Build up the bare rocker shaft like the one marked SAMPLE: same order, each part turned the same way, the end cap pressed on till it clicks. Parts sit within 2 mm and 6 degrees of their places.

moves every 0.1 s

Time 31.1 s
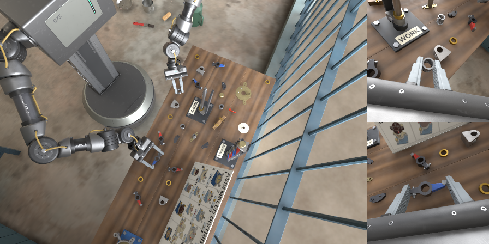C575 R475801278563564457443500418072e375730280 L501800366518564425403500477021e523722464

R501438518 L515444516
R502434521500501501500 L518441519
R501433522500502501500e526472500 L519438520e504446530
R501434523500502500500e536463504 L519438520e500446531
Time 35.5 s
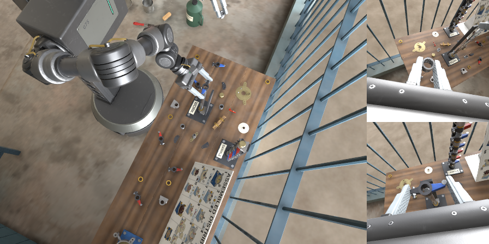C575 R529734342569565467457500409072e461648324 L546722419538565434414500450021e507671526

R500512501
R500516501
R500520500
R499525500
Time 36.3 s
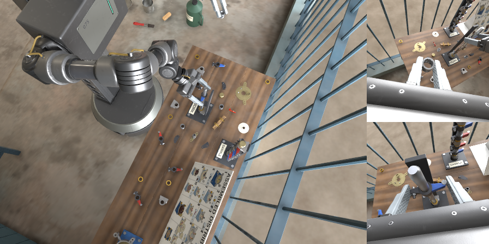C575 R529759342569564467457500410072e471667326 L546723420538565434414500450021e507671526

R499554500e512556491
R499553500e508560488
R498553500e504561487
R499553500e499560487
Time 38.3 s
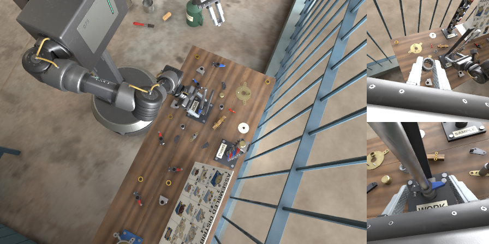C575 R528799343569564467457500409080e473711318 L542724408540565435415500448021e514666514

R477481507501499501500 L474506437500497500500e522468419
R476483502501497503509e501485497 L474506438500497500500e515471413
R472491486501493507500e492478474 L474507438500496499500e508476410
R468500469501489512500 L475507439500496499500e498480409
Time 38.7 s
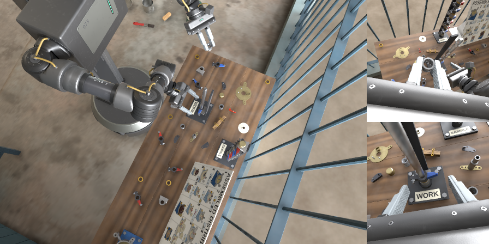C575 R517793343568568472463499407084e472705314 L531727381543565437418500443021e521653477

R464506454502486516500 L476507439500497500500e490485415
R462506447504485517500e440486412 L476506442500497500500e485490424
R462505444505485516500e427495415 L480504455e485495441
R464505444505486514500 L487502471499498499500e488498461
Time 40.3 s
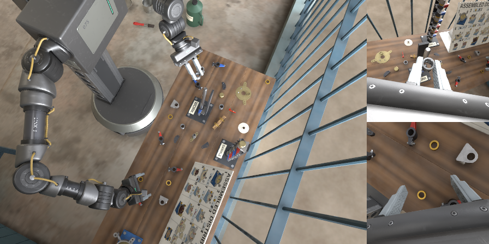C575 R461800247543587525534510407089e384702254 L521730354546564439420500439021e515649440

R476505459496496489500
R484503472496497492500
R492502486497499495500
R498501496499500498500
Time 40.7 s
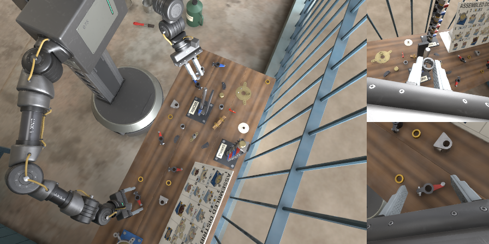C575 R453802234552582523540500408089e377705254 L521730354546564439420500439021e515649440

hold
hold
R500511501 L509503488500500500504
R500522501 L518506477
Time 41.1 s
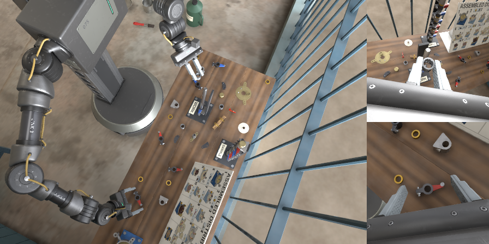C575 R453803234553582523540500408089e378706254 L522731352546564439421500439021e515650439

R501525500500501501500 L521507474
R501520500 L517506478500500500500
R500513500 L509506488
R500506501500500500460 L502507498
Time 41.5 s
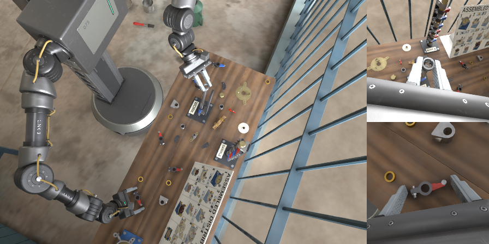C575 R453812234552582523539501408089e382711255 L529734343546565439421500439022e517656435

R500501501500500500460 L500511502
R501500501500500500460 L500515501
R501500500500500500460 L500517499
R501500500500500500490 L500521500e503512494
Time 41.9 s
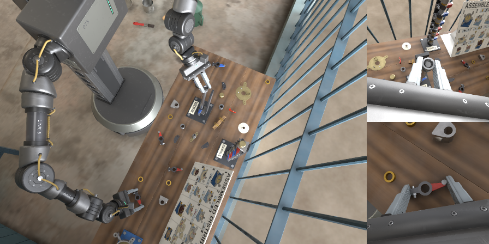C575 R453812234552582523539501408072e382711255 L529740343546564439421500439022e519660434

R500500500500500500490 L500530500
R500500501500500500490 L499540501
L500548501
L501552500e507539491
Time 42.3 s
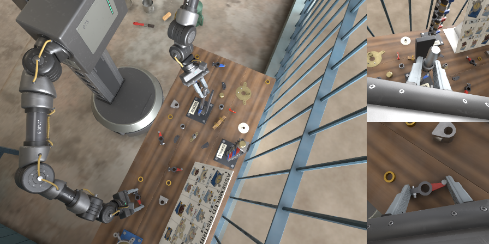C575 R453812234552582523539501408072e382711255 L529756343547564439421500439022e522672431

L500553500
L499551500
L500552501e508553501
L500551501e506557508
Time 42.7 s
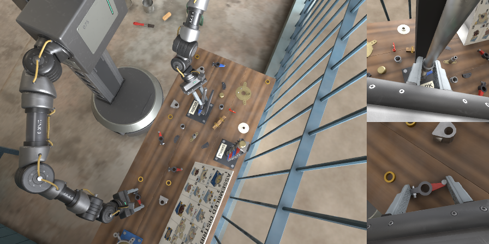C575 R453812234552582523539501408072e382711255 L529779343547565439421500439022e524692428

L500545502e503549508
L500535501e499536504
L500524501e499523503
L500515500e499517503
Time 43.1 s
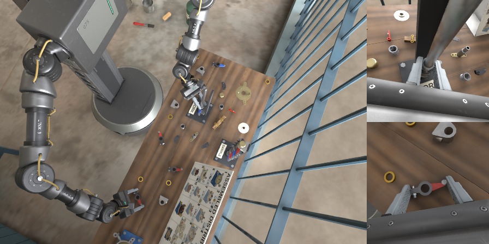C575 R453812234552582523539501408072e382711255 L529795343546564439421500439022e524708431

L500507500e500509503
hold
hold
hold
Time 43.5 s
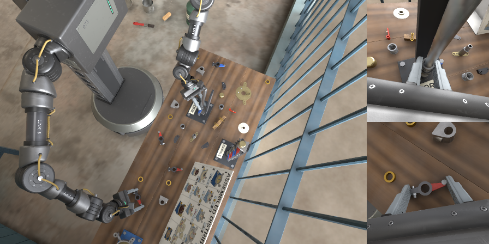C575 R453812234552582523539501408072e383711255 L529796343547564439421500439022e524711431

R501486501 L500501501501500500510
R503471504500501500500 L499499502501500500508
R509463515500503500500 L494492508
R516463528500505500500 L489485516
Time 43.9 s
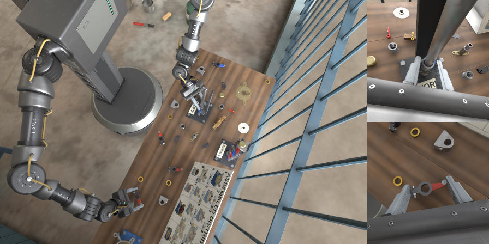C575 R455803237553582521537500407072e377705254 L528795344547565440421501439030e525710432

R523464541500508500500 L487481522
R527465550500510500500 L488485528500500500511
R530466553500511499500 L494494538500501500500
R531467553500511499500 L499504550e513510553
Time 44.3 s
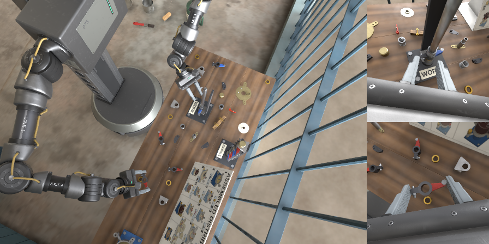C575 R466788256556582513523500403072e372701254 L523789357546564439420501440040e528705441

R530467554501511500500 L502509558500501501500e512528578
R531466554501511500500 L503511562499502501500e503536588
R531466554500510500500e542484498 L503511563499502500500e493534589
R530467553500510500500e554479501 L503511563500502499500e485528584
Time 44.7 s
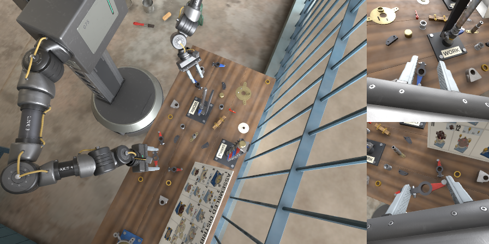C575 R479774279557582504507500400072e384696254 L524794382544565438419500441041e530718476

R529467552500511500500e564475506 L503511562500502499500e477524583
R529468553500511500500e573469514 L503511561499502500500
R530467553500511500500 L503511559499502500500
R531466554500512500500 L503510555
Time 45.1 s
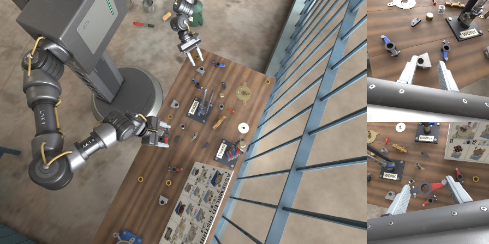C575 R491760302558582495491500400072e414683260 L524798408543565437417500444041e519724507

R530467553500512500500 L502507543
R529467552500511501500e572452559 L501505530500501500500e480500531
R530467552500511501500e561449568 L500503515e487502518
R529467552500512500500e548448574
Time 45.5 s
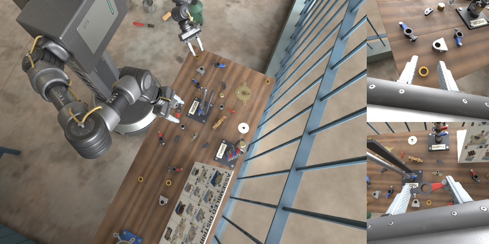C575 R503745325556582485475500403072e444663284 L525801422542565437417500444041e511723521

R528468552500511500500e535448578
R526470547500510500500e523458571
R521476538500508499500e515474554
R514484526501505499500
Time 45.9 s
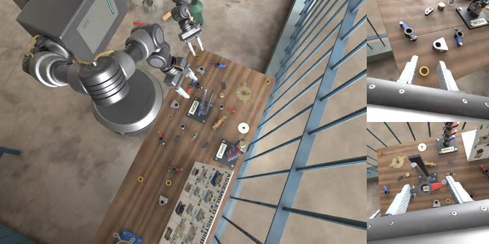C575 R514733345553582477461499408072e456646313 L525801422542565437417500445041e511723521

R507491513501503500500
hold
hold
hold
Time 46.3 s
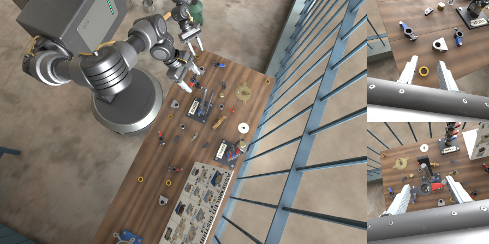C575 R516731348552582476458500409072e457645318 L525801422542565437417500445041e511723521

R514502493500500500507 L500512501
R528504486 L500523501499500499500
R532506484 L500526500
R527506487 L500521499
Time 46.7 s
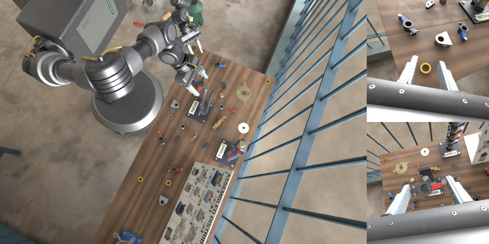C575 R525733344552582476458500409072e459649316 L525808422543564436417500445041e510728519

R514506493 L500513500500500500500
R503506498 L499507501500500500460
R499510500 L500502500
R500516500500500499500
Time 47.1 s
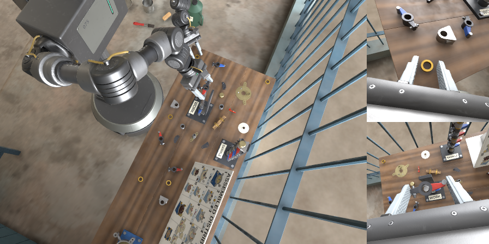C575 R529736342552582476458500409072e461653315 L525812422543564436417500445031e510731518

R501520500498500496500e507509504 L501500498
R500522499496500492500
R500522499493501486500
R500525499491500482500
